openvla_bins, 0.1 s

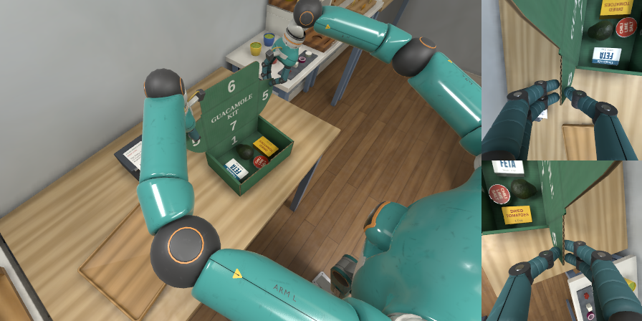R 100 -273 808, -31 47 83, -61 -77 21, 2, tips 0 -10 146, 12 8 147, -12 11 146. L -151 -84 683, -3 23 97, 69 70 -15, 6, tips 0 12 145, 12 -12 146, -12 -10 146. Base. Camera 1564, -1 -56 -83

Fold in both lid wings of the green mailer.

128 128 128 128 128 128 0 128 126 128 128 129 128 128 127 128 128 128 128 128 128 128 0 128 127 128 128 129 128 128 129 128 128 128 128
